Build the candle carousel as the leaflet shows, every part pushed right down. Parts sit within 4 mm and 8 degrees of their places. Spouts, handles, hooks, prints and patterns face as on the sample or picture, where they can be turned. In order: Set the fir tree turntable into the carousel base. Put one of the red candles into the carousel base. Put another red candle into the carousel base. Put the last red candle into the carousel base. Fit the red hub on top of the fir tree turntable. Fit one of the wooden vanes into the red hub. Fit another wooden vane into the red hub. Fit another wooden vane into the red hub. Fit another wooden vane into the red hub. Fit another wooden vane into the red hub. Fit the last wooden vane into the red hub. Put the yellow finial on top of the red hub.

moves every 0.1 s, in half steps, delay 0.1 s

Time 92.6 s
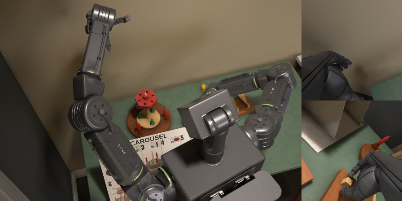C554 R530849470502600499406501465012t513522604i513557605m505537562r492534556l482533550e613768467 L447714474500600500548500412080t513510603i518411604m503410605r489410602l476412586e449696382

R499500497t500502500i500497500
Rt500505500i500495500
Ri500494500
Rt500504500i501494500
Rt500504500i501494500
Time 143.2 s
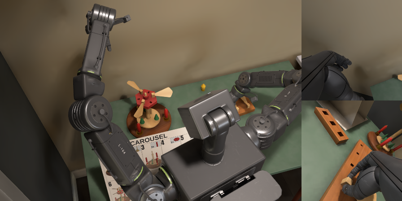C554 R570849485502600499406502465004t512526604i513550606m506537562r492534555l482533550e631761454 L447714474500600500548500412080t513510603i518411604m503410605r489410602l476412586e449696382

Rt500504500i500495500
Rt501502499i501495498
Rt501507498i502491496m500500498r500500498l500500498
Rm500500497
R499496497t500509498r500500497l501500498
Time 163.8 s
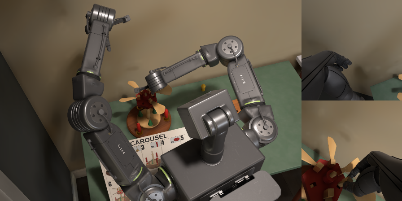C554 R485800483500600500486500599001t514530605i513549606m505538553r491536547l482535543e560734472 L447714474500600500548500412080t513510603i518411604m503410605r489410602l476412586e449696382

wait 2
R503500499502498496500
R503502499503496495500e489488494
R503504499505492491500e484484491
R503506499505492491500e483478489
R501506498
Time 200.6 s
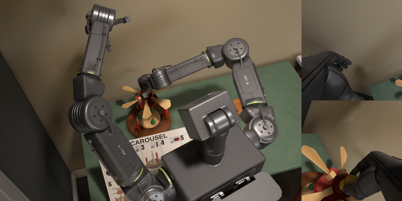C554 R477800482498600504438495578005t512526604i513549605m505537558r492534552l482534547e566739474 L447714474500600500548500412080t513510603i518411604m503410605r489410602l476412586e449696383

Rt500498500i500502500
Rt500497500i500503500
Rt500494500i499507500m500500501r500500501
Ri499509500m500500502r500500502l500500501
Rt501497500m500500503l500499502
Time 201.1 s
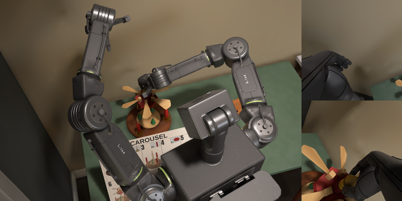C554 R477800482498600504438496578012t512521604i513554605m505537559r492534553l482534547e566738474 L447714474500600500548500412080t513510603i518411604m503410605r489410602l476412586e449695382

Rt501500500i500503500m500500502r500500502
Rl500500501
R501496498t500496501i500504501m500500501l500500501
R501484498
R501468498t500496500
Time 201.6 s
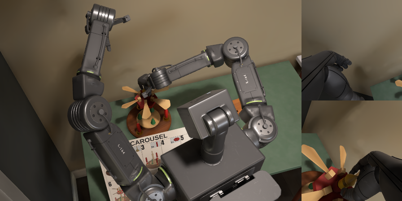C554 R477799482498600504438496578020t512517605i513562606m505537562r492534555l482533550e566738474 L447714474500600500548500412080t513510603i518411604m503410605r489410602l476412586e449695382

R501448498t501492500i500507500
R504434500t501490500i500510500
R511424506t500491500e518464492
R520416518e525462491
R542410544e552464492
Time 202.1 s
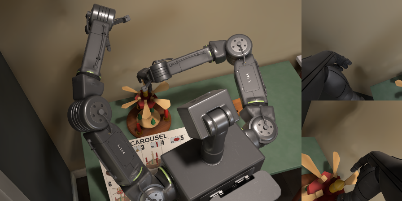C554 R478787483498600504438495578036t513506605i513573606m505537562r492534555l482533550e569732473 L447714474500600500548500412080t513510603i518411604m503410605r489410602l476412586e449696382

R565406568e572472494
R581408585e583480493
R583420586
R567448569
R547474547
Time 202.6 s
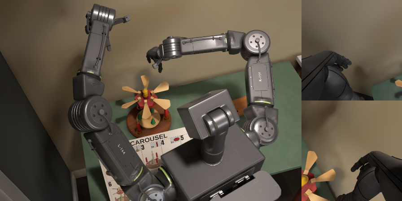C554 R492771498498600504438496578037t513505605i513573606m505537562r492534555l482533550e583728472 L447714474500600500548500412080t513510603i518411604m503410605r489410602l476412586e449696382

R527492526
hold
hold
R501498498
hold
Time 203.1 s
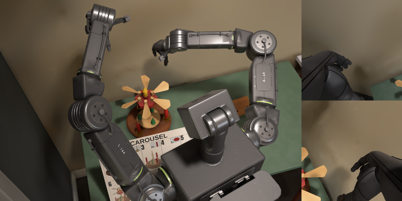C554 R495770501498600504438496578037t513505605i513573606m505537562r492534555l482533550e586729472 L447714474500600500548500412080t513510603i518411604m503410605r489410602l476412586e449696382

hold
hold
hold
hold
hold
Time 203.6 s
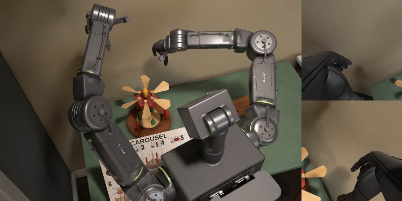C554 R495770501498600504438496578037t513505605i513573606m505537562r492534555l482533550e586729472 L447714474500600500548500412080t513510603i518411604m503410605r489410602l476412586e449696382

R500498496
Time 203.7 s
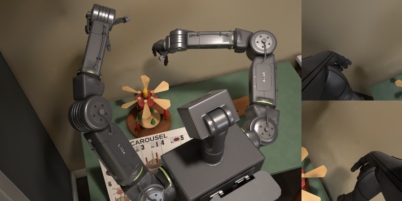C554 R495770501498600504438496578037t513505605i513573606m505537562r492534555l482533550e586729472 L447714474500600500548500412080t513510603i518411604m503410605r489410602l476412586e449696382

hold
hold
R499500497
done
